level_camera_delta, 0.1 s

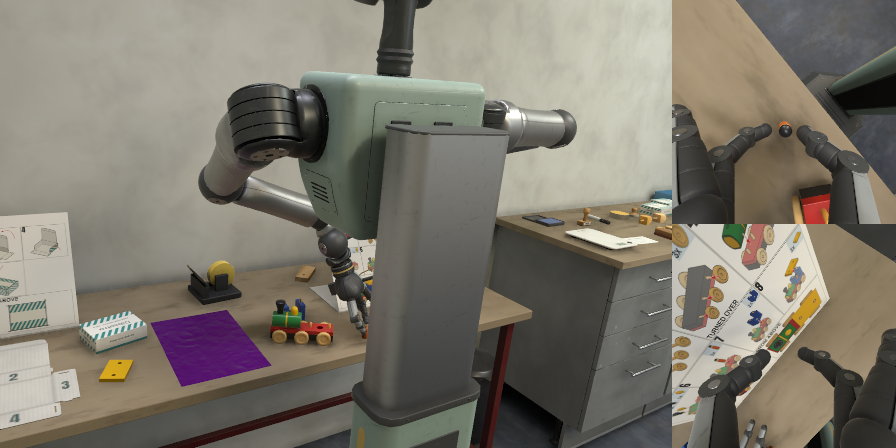R 296 478 1508, 0 91 41, 95 13 -28, 31, tips 0 -25 145, 23 102 129, 0 24 147, -23 103 129. L 119 630 1249, 41 90 -10, -22 0 -97, 28, tips 0 24 144, 23 -101 131, 0 -22 146, -23 -99 133. Base. Camera 669, 2 28 96, 100 -7 0

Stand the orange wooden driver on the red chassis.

R500500500500500500501t500500500i500500500m500501500r500500500 L500505499500500500502t500501500i500497498m500499501r500496496 B500500500
